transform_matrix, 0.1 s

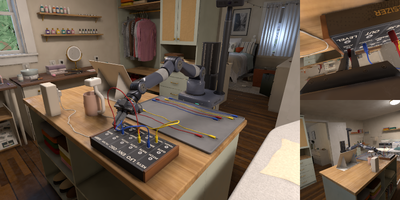R 916 65 74, 81 14 -58, -17 99 1, 10. Base. Camera 1377 697 470, -69 -63 -34, -67 74 -1
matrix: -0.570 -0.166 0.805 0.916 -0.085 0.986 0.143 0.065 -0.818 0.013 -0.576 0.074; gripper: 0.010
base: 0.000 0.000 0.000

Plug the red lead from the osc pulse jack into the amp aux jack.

matrix: -0.580 -0.165 0.797 0.915 -0.085 0.986 0.143 0.065 -0.810 0.015 -0.586 0.065; gripper: 0.000
